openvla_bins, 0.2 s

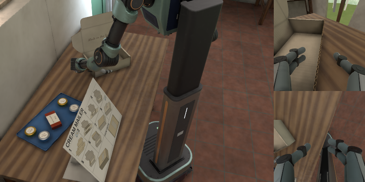R 177 -390 1773, -18 72 67, 98 5 21, 44, tips 0 -31 146, 12 30 146, -12 30 146. L -196 -153 1724, 65 0 76, 61 61 -51, 72, tips 0 45 146, 12 -44 147, -12 -44 147. Base. Camera 1944, 5 -71 -70

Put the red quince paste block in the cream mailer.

128 128 128 128 128 128 90 128 128 128 128 128 128 128 128 128 128 128 128 128 128 128 153 128 128 128 128 128 128 128 128 128 128 128 128
